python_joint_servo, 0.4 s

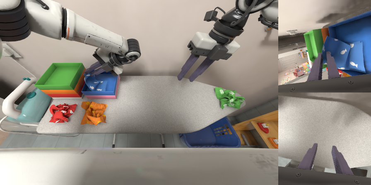R joints 101 54 -86 108 -74 92 -124, 430 -206 1050, 0 17 -99, 0 -99 -17, 45. L joints 110 4 -131 83 -89 110 -118, 495 251 1018, 6 86 -50, -4 -50 -87, 13. Torso joints 387. Base. Head 0 55. Camera 142 0 1345, 57 0 -82, 0 -100 0
right.servo_j([1.765, 0.944, -1.509, 1.890, -1.298, 1.598, -2.168])
right.gripper.move(0.045)
left.servo_j([1.918, 0.067, -2.282, 1.445, -1.555, 1.923, -2.055])
left.gripper.move(0.013)
torso.move(0.387)
base.move(0.000, 0.000, 0.000)
head.move(0.001, 0.959)

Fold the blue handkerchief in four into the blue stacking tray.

left.servo_j([1.845, 0.009, -2.334, 1.395, -1.591, 1.935, -2.026])
left.gripper.move(0.007)
head.move(-0.001, 0.958)
